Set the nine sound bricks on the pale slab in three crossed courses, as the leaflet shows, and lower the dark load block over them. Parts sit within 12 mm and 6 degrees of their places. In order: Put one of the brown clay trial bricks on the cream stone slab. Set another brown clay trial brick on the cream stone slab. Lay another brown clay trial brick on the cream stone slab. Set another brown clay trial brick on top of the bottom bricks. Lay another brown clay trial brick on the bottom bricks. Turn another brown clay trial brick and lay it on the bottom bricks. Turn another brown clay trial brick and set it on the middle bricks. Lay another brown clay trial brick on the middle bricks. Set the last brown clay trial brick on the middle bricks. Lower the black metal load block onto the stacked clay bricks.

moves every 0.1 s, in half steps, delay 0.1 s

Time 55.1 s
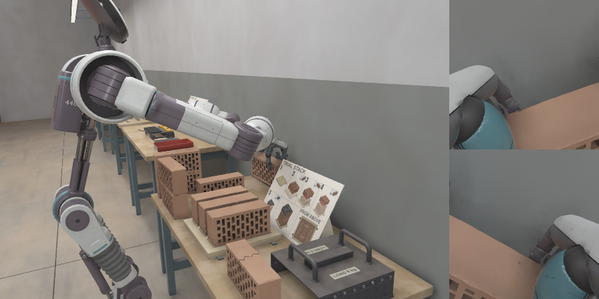C514 R561636686497600508591499541043t522515654i521602655m508554580e512575557 L543637725513595471409500459043t521485653i522398655m509446580e400555741

R493378481e523450479 L489380483
R492376480e522448482 L489378483
R489378479e520452483 L485380480
R487382471e519454477 L485384474
R482396451e516458456 L479398455
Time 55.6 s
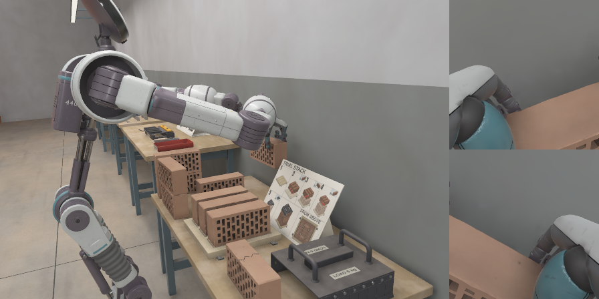C514 R559608682497600508591500541044t522515654i521602655m508556578e517564552 L541609721513595471409500459043t521485653i522398655m509444579e396543746

R473414431e512468435 L470416432
R466442407e504482417 L463444411500502500500
R460468395e497492403 L458470400
R460484392501502502500e492496396 L458484396500504500500
R461490394e487496396 L459490398
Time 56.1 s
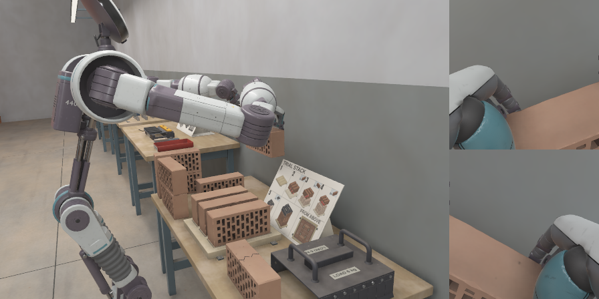C514 R552591663497600508591499541044t522515654i521602655m508556578e519558534 L535593703513595471409501459043t521485653i522398655m509444579e394536748

R460498395498502501500e481496397 L457500398
R458504396498502501500e477496399 L457506398499502503500
R458512396e472496397 L458514400
R460522397e466496398 L458524400498504501500
R462526400498502501500e462492400 L460528404
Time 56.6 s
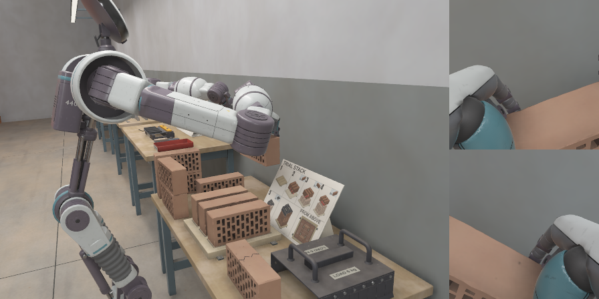C514 R542595636497600508592499540044t521515653i521602655m508556578e514558506 L525596676513595471408500460043t521485653i522398655m509444579e396540746

R463530402e458488400 L461528407
R462534400500502500500e452486401 L461534406
R463534402e449482405 L461534407
R465530410500502500500e452478415 L463532415501504502500
R470530423e456478428 L467530427
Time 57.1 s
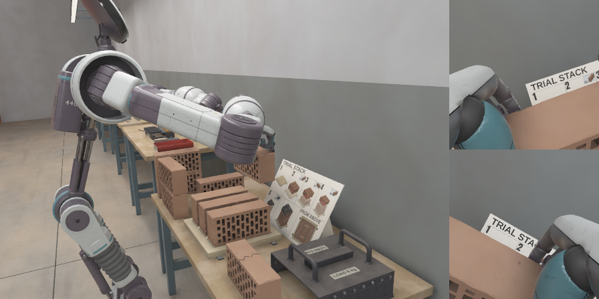C514 R533605611497600508592499539044t521515653i521602655m508556578e502555480 L516607651513595471408500461043t522485653i521398655m509444579e404549741

R478528444e465484449 L476526449
R486522464500502500500e476490467 L484522468
R491510482e488496486 L489510488
Re497496495 L495496498
R499488498
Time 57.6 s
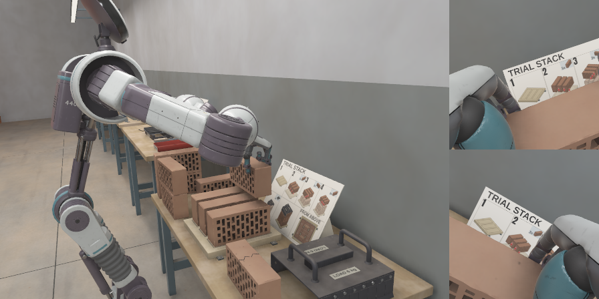C514 R528614598497600508592500538044t521515653i521602655m508556578e494553468 L511616638512595471408500462044t522485653i521398655m509444579e409556737

hold
R499492498 L495492503
R497508499 L495508503499502498500
R496524500499504498500 L496526505e488514499
R494528501 L496530505498504501500e488514499
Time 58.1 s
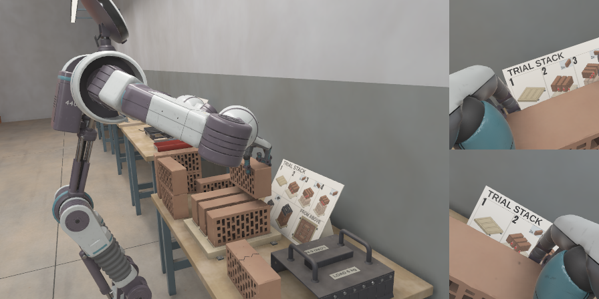C514 R528615598497600508592500538044t521515653i521602655m508556578e494553468 L511617638512595471407500462043t522485653i521398655m509444579e408557737

R496518500 L496520506e491508500
R495514498 L496516505e494508501
R496514497 L494514501e496508500
R498504496 Le498502501
R499498498 L496500502e498498501
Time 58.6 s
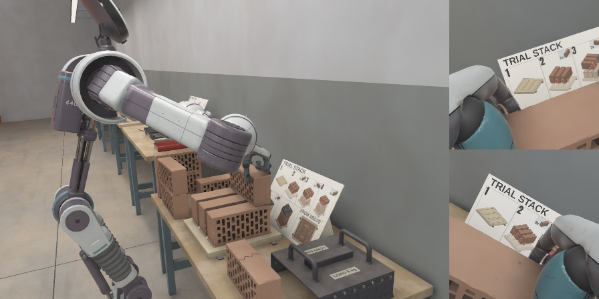C514 R527623599497600507593500537044t521515653i521602655m508556578e494557470 L511625639512595470407500463044t522485653i522398655m509444579e407561736

Le498498501
hold
R499506498t501528496i503472496 L496508502500500500500t502472496i503528496
Rt500509500i501490500 Lt501491500i501510500
Rt500499500i500501500 Lt500501500i500499500
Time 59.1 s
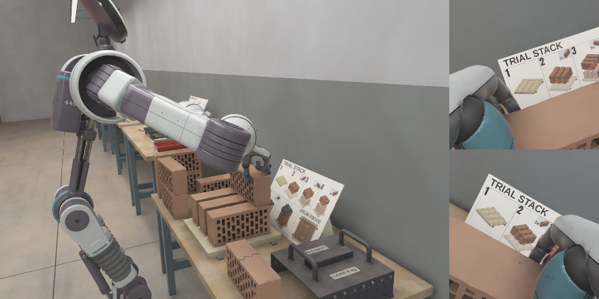C514 R527624599497600507593500537044t521515653i521602655m508556578e494557470 L511625639512595470407500463043t522485653i522397655m509444579e406562736

R500506500
Rt500499500 L498506501t499501500
Ri500501500 Lt499501500i500501500
Rt500498500i500502500 Lt500503500i500498500
Rt500493500i500506500m500499504 Lt500507499i500494500m500502504
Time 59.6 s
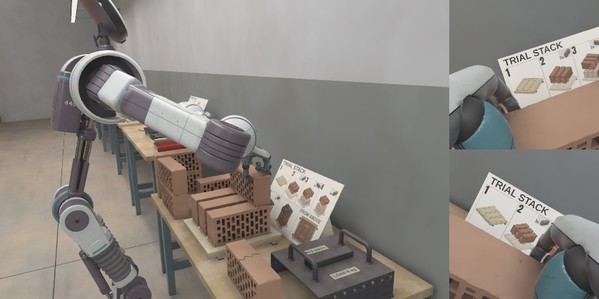C514 R527625598497600507593500537048t521512653i521605655m508556578e494557470 L511625639512595470407500463047t522487653i522395655m509444579e406562736

Rt500494500i500506500m500498509 Lt500506500i500494500m500501505
Rt500497500i500503500m500498509 Lt499503500i500497500m499501512
R501494502t500501500i500499500m500499509 L500500500t499500500i499501500m499500512e504492503
R499478503i500497500m500500506 L499482503t500498500i500503500e503482505
R496456506i500497500 L495460507i500503500m500499509e499472512
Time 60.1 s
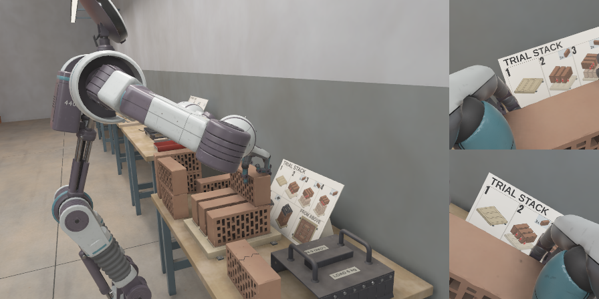C514 R526624599497600507593500537054t521508653i521610655m508554589e494557470 L510625639512595470407500463054t521493653i521390655m508446591e406562736

R487434523503498501500m500501502 L481436525500498500500t500499500m500499504e481458523
R470432542504496503500 L464434543501498502500i500501500m500499500
R457448565505496502500m500500501 L451446566503496501500i500501500m500500497
R446476579506494504500e535528563 L439474578504494503500m500501497e416466543
R444494587506494504500e535536572 L434492586504494503500e405470542
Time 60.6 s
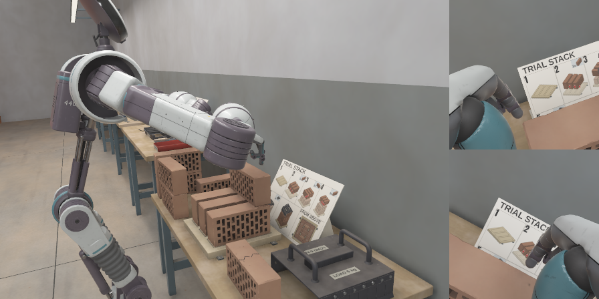C514 R519610609496599511592500539052t521508653i521608655m508554593e498557475 L502611649513595472408501461052t521491653i522392655m508445594e398552743

R445496586506494504500e533540577 L435494587504494503500e398472539
R442502584506494504500e527546578 L434498586502494504500e395474532
R442502584506492504500e523546580 L435498583502494504500e395472527
R441498587508492503500e519542585 L433496584504494503500e392470522
R443502586508494503500e517542586 L433500584504494503500e391472515
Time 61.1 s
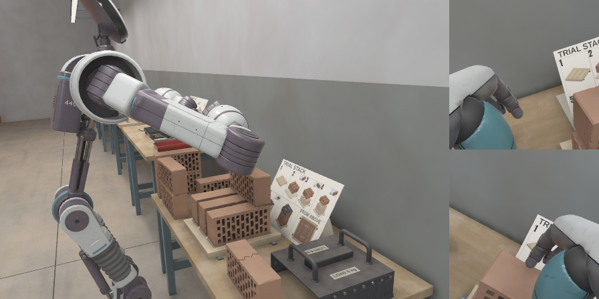C514 R504610631492598516590500545052t521508653i521608655m508554593e505568495 L484610672513596475410500456051t521491653i522392655m508446593e371545752

R443508586508494503500e511542587 L433506584503494501500e390472509
R447516581506494504500e504544583 L438514581503494501500
R459532564506496504500e495540561 L451530563
R472542541 L467540541501496502500
R487534518503498501500 L485530519
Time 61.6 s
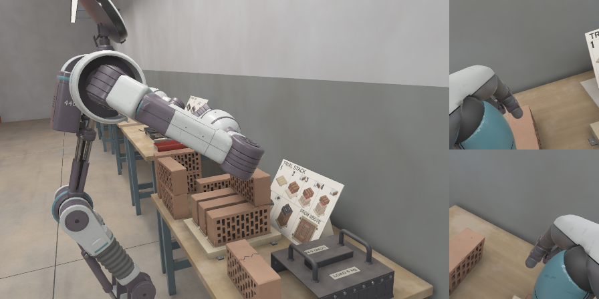C514 R491615652488597521587500548052t521508653i521608655m508554593e507579516 L469615692513597477412500452051t521491653i522392655m508446593e344539754

R497512504
hold
hold
hold
B496503499
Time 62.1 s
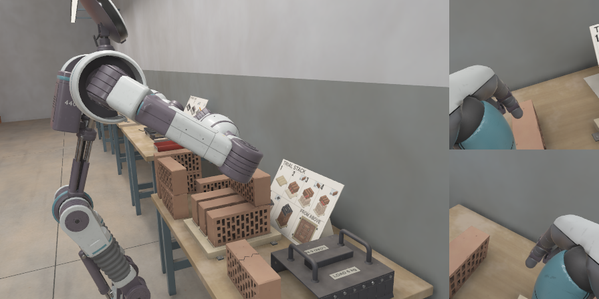C514 R490618653488597522587500549052t521508653i521608655m508554593e506581518 L468617693513597478413500451051t521491653i522392655m508446593e342540753

B489509498
B481516497
B474522496
B467528494
B463532493
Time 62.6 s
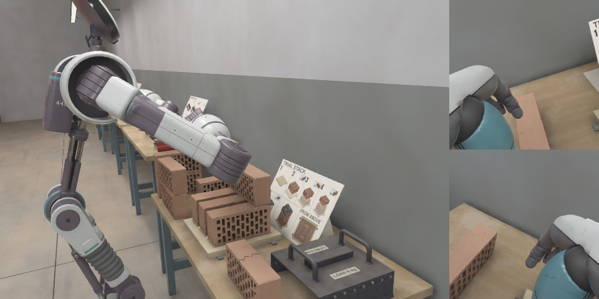C514 R480618654488597522588500548052t521508653i521608655m508554593e497581518 L458617694512597478412500452051t521491653i522392655m508446593e334540755

B460534493
B459535493
B458536493
B460534493
B463531494
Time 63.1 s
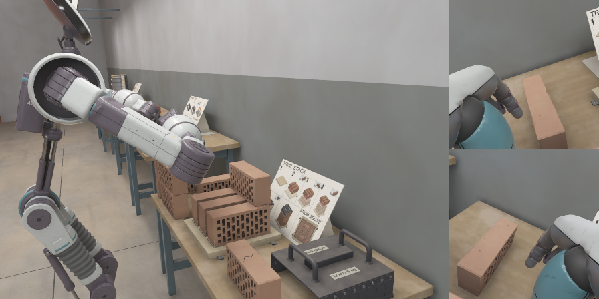C514 R453618657489597523589500546052t521508653i521608655m508554593e468581521 L433617698512597477411500454051t521491653i522392655m508446593e312540762

B468527494
B474523495
B481517497
B489510498
hold
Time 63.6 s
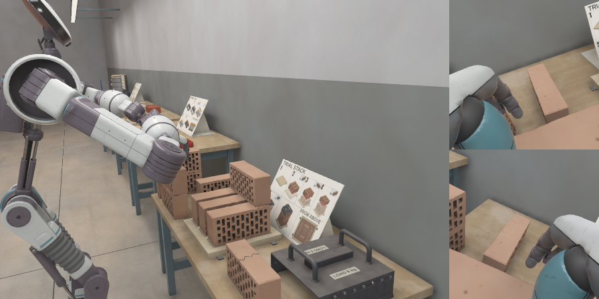C514 R436617660489597523590499544052t521508653i521608655m508554593e446581524 L416617701512597477410500455051t521491653i522392655m508446593e295540768

L506502499501500502500
hold
hold
hold
hold
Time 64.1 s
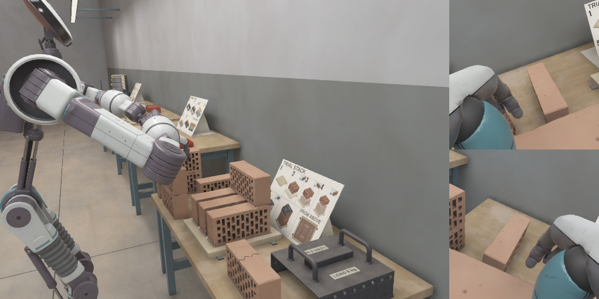C514 R437618659489597523590500544052t521508653i521608655m508554593e445581523 L417618701511597478410500456051t521491653i522392655m508446593e294540768

hold
hold
hold
hold
R498518496500502500500 L499522498500502500500
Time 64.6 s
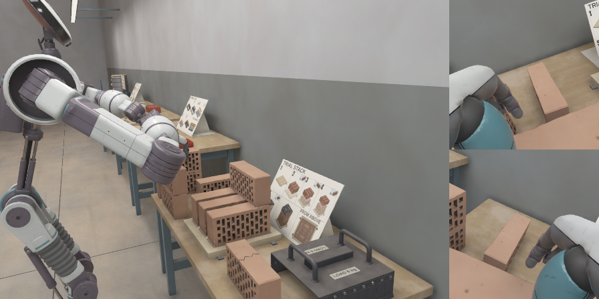C514 R436618660489597523590500544052t521508653i521608655m508554593e445581524 L416617701511597477410500456051t521491653i522392655m508446593e294540768

R498536492498504501500 L501542497500504500500
R498542492 L502548499
R500532496 L502536499
R499528498 L502530499
R499526498 L500528500
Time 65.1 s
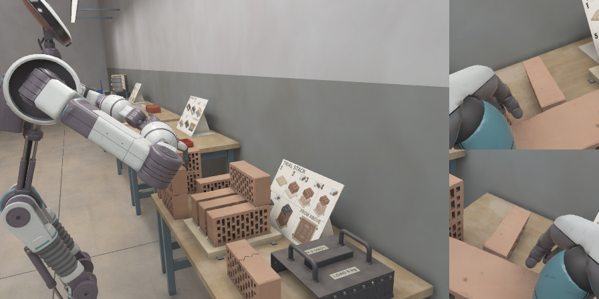C514 R436626658489597522590501543052t521508653i521608655m508554593e442585522 L416627701510597477410500457051t521491653i522392655m508446593e295543768

R500524500e496504497 L500528500
R500522500 L499526498
R500514500 L500516500
hold
hold
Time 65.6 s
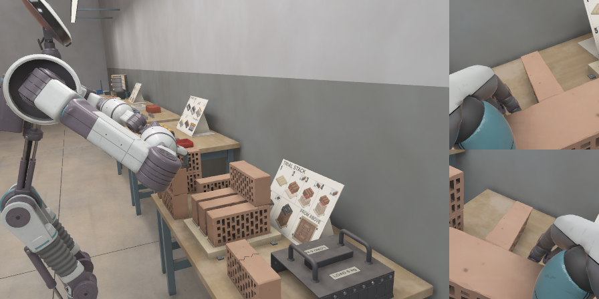C514 R436631658489597522590500543052t521508653i521608655m508554593e441586521 L416632700511597477410500457051t521491653i522392655m508446593e296547767

hold
hold
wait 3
Rt500502500i500497500 Lt500496500i500504500
Rt500504500i500496500 Lt500494500i500505500
Ri500495500 L501500502i500505500
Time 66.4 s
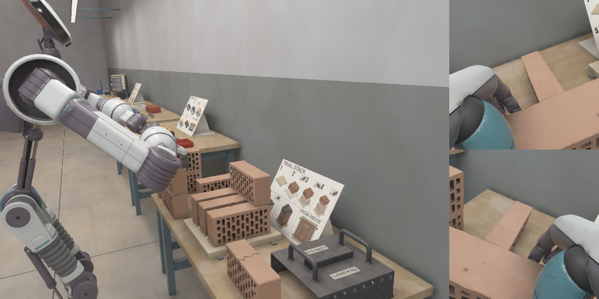C514 R436630658489597522590500543051t521509653i521606655m508554593e441586521 L416632701511597477410500457049t521490653i522394655m508446593e296547767

Rt500504500i500501500 Lt500500501i500505500
Rt500504500i500501500 Lt500494500i500506500m500500499
Lt501479499i502518499m500500497
Rt500499500 Lt502465495i504530496m500501496
Rt501512499i502487500m500500498 Lt502462493i504534494m500500496
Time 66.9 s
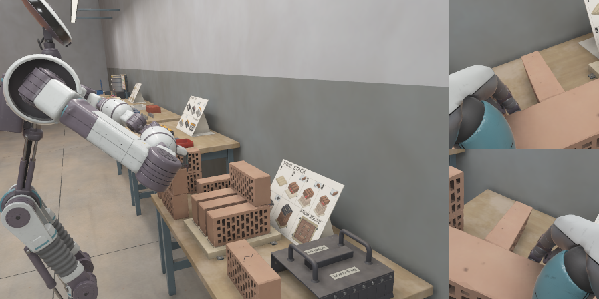C514 R436630658489597522590500543046t521514653i521607655m508554593e441586521 L416632701511597477410500457045t522488653i522399655m508446591e296546767

Rt502525497i503473498m500499496 L500500500t502461493i504535493m501500496
Rt502535493i504464494 Lm501500496
R500496500m500500496 L500496500m500500496
R502486499t502537492i504463493m500500496 L502486499m500500496
R506470495m500500496 L506472495502502499500e506486504
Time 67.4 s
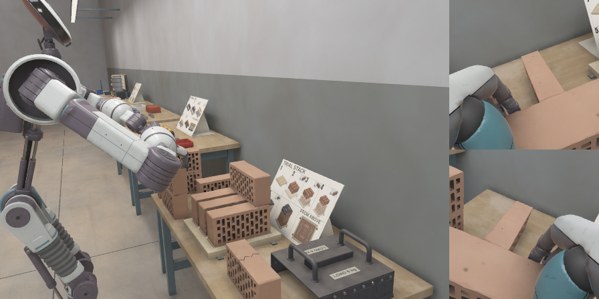C514 R436630658489597522590501543042t521516653i521603655m508554588e441587521 L416632701510597477410500457043t521487654i521399655m509446585e296546767

R514452484m500500496 L513454486m500500496e515480503
R528440467502502499500m500500496 L527442470
R547442447 L544436450
R565444429m500500496e504440424 L560446433500502500500m500499498
R578450420500502500500e497434411 L573458422e612516485
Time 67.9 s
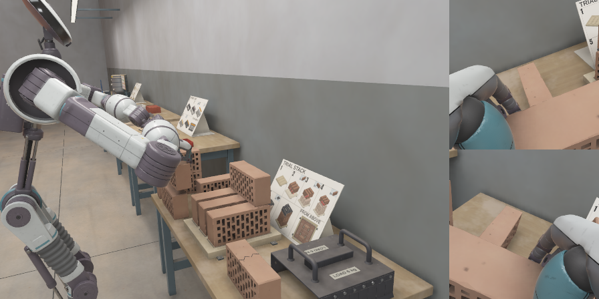C514 R443621651489597522591500542042t521516653i521603655m508554582e442581515 L424622693510597477409500458043t521487654i521399655m509446581e304545767

R580460416e487434410 L578470420500502500500e619518477
R580470414502502499500m500502499e478438410 L578476420e620518470
R579472412e476438413 L576478420e619516464
R579476412502502499500e472440420 L574480417501502497500e615516457
R579476412e471442427 L575480419e610512452
